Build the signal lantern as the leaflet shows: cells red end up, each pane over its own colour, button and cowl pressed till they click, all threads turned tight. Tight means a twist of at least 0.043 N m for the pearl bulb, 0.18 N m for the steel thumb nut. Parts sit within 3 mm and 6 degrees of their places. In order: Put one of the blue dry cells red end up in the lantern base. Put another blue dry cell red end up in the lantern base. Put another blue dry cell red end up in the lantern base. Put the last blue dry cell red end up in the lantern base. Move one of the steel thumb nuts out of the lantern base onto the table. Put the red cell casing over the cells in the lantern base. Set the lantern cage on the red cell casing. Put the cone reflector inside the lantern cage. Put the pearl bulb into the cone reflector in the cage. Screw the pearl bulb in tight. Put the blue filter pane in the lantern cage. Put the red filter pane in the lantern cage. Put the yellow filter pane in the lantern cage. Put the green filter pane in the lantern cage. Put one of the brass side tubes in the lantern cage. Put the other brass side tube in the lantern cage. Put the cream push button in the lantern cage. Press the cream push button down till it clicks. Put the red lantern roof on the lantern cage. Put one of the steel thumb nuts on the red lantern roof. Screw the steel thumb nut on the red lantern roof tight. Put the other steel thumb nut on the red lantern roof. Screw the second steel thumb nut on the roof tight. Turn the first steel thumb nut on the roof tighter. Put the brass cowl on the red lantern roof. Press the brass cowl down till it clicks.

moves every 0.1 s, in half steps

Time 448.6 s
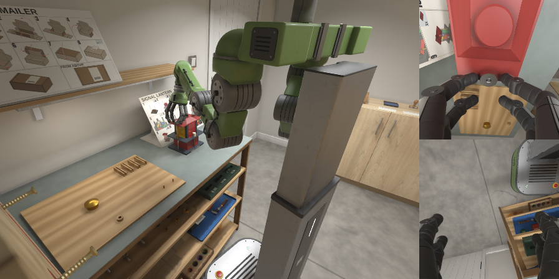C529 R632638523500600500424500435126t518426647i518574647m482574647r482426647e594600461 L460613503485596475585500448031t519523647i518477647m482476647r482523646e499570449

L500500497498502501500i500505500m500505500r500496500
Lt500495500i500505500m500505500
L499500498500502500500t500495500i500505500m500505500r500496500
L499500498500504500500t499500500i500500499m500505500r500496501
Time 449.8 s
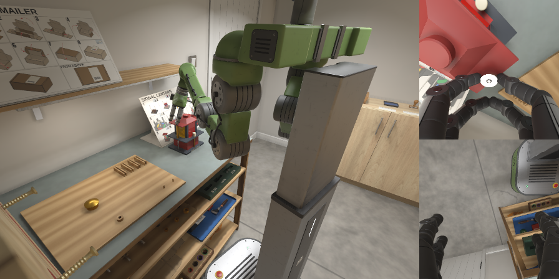C529 R632638523500600500424500435126t518426647i518574647m482574647r482426647e594600461 L458614506470595500500500400019t519517646i518482646m482495642r482507642e504578440

L503498510500614500500
L504500509500614500500
L509498508500614500500t499486495i500519493m500506498r500494498
L510498507500614500500
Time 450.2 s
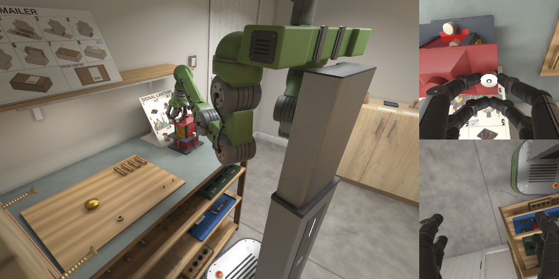C529 R632638523500600500424500435126t518426647i518574647m482574647r482426647e594600461 L459614509479596521428500431019t519517647i518482646m482495642r482507643e505582432

L511500504500616500500
Re501508502 L512500503500616500500t500487496i500517494m500504498r500495498
L513500500500614500500t500489495i500516494m500503498r500497498
L513500497500614500500t500490496i500514495m500501499r500498499
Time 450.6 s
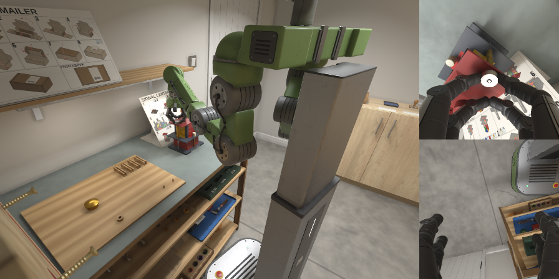C529 R632638523500600500424500435126t518426647i518574647m482574647r482426647e594601462 L462614510501596529400500506019t518517647i518482646m482495643r482507643e501580430

L514500495500616500500i500512496m500500499r500499500
L512500493500616500500m500501500
L511500491500616500500t500489496i500514495m500503499r500497499
L509500488500616500500t500488496i500515494r500496498
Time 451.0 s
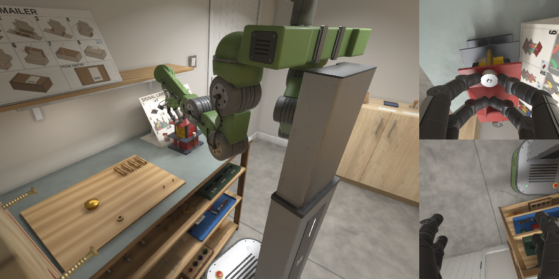C529 R632638523500600500424500435126t518426647i518574647m482574647r482426647e594601462 L465614509523596519436500577019t519517647i518482647m482494643r482507643e495572435

L507500487500612500500t500489496
L506500488500592500500r500497498
L504500489501568502500
L502500493503538500500
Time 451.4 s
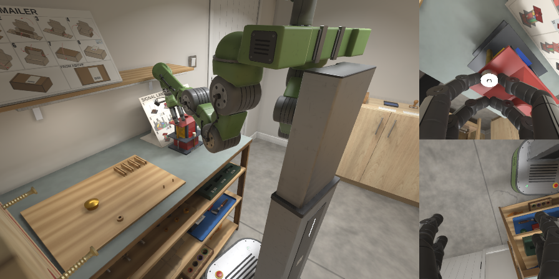C529 R632638524500600500424500435126t518426647i518574647m482574647r482426647e594601462 L466614507529596503489500599019t519517647i518482646m482494643r482507643e492566441

hold
L502500496500502500500
hold
Lt499488496i500516494m500504498r500496499
Lt500491497i500512496m500503499r500497499
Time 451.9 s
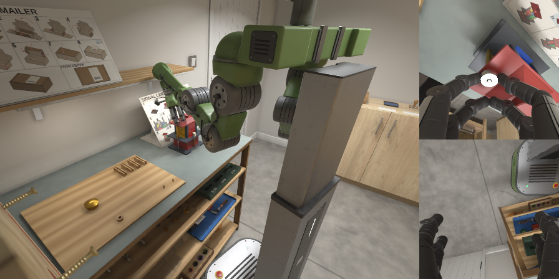C529 R632638523500600500424500435126t518426647i518574647m482574647r482426647e594601462 L466614507529596503492500600019t519517647i518482646m482494643r482507643e491566442

Lt500497499i500504499m500501500r500499500
L500498497500498500500t500501500i500499500m500499500r500501500e497510502
L502496499500486500500t500501500i500499500m500498500r500502500
L500494500500466500500t500502500i500498500m500498500r500502500
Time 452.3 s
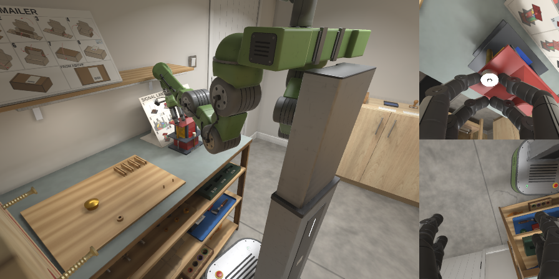C529 R632638523500600500424500435126t518426647i518574647m482574647r482426647e594601462 L466613507529596504485500599023t519519647i518481647m482493643r482509643e491568442

L498494504500432500500t500502500i500498500m500497500r500503500
L495494506500402500500t500505500i500495500m500492501r500508501
L495496506500386500500m500488502r500510502
L492498506502384499500t500502500i500497500m500488503r500510503
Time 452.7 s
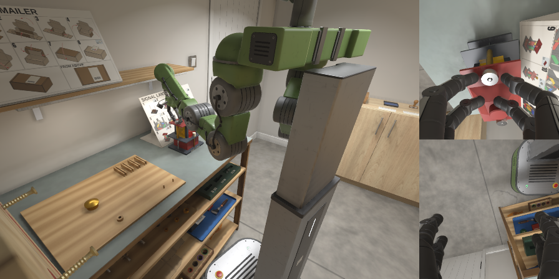C529 R632638523500600500424500435126t518426647i518574647m482574647r482426647e594601462 L465613509519596521426500567032t519524647i518476647m482484644r482516644e494580437

L491500504502384499500i500499500r500508503
L490498503500382500500m500495502
L488498501500382500500i500501500m500497501
L490498500500384500500t499500500
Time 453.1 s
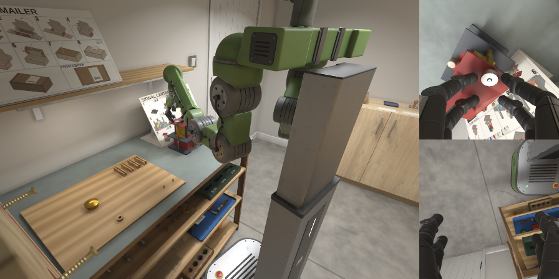C529 R632638523500600500424500435126t518426647i518574647m482574647r482426647e594601462 L462613510497596529400500491032t519524647i518476647m482478646r482522647e498592435

L489498496502384499500r500501500
L490496493502382499500
L491498492500382500500
L494500489500384500500e514480522
